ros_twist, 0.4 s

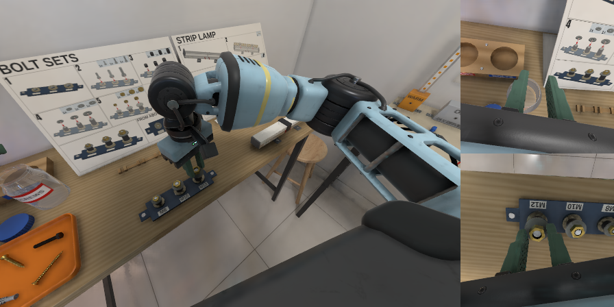R 482 -24 859, 0 0 -100, -56 83 0, 26. L 559 338 975, 74 13 -66, 17 -99 0, 25. Base. Head -20 48. Camera 224 -27 1184, 63 -23 -74, -34 -94 0

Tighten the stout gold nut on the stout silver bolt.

right_twist: {linear: {x: 0.000, y: 0.000, z: 0.000}, angular: {x: 0.00, y: 0.00, z: -0.05}}
right_gripper: {position: 0.015}
left_twist: {linear: {x: 0.000, y: 0.000, z: 0.000}, angular: {x: 0.00, y: 0.00, z: 0.00}}
left_gripper: {position: 0.025}
cmd_vel: {linear: {x: 0.000, y: 0.000}, angular: {z: 0.000}}
head: {pan: 0.00, tilt: 0.00}
